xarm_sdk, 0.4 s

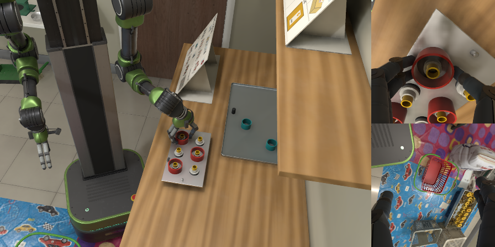R 173 -221 784, 34 0 -94, 94 0 34, 126, tips 0 -75 146, 12 74 147, -12 74 147. L 309 351 875, 1 -1 -100, -5 100 -1, 51, tips 0 35 144, 12 -35 146, -12 -32 145. Base. Camera 1271 19 2012, -66 23 -72, 31 95 3
right.set_servo_cartesian([173.1, -220.8, 783.6, 159.9, 0.0, 90.0])
right.set_gripper_position(850)
right.move_thumb(0.0, -74.9, 145.6)
right.move_index(11.5, 73.7, 146.7)
right.move_middle(-11.5, 73.7, 146.7)
left.set_servo_cartesian([308.8, 351.1, 874.6, -179.7, 0.5, -177.1])
left.set_gripper_position(346)
left.move_thumb(0.0, 34.8, 143.6)
left.move_index(11.5, -35.0, 146.0)
left.move_middle(-11.5, -32.2, 145.3)
base.move(0.0, 0.0, 0.0)

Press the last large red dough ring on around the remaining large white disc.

right.set_servo_cartesian([173.3, -220.4, 784.4, 159.9, 0.1, 90.0])
right.move_index(11.5, 73.6, 146.8)
right.move_middle(-11.5, 73.6, 146.8)
left.set_servo_cartesian([307.0, 351.2, 882.6, -180.0, 0.1, -177.1])
left.set_gripper_position(440)
left.move_thumb(0.0, 42.1, 144.6)
left.move_index(11.5, -40.9, 145.9)
left.move_middle(-11.5, -40.9, 146.2)
base.move(0.0, 0.2, 0.0)
